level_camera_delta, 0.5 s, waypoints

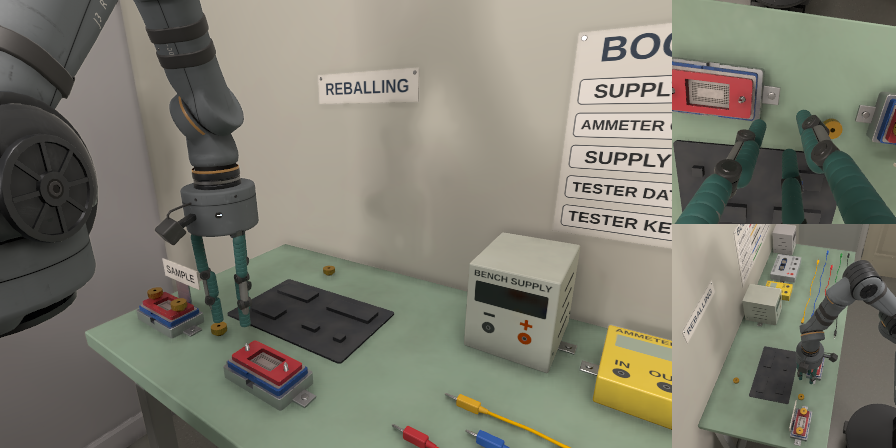R -168 313 548, 0 100 0, -98 0 -21, 38. Base. Camera 384, -1 31 95, 100 4 0

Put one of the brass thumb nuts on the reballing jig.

R460513541500396500500 B500500500
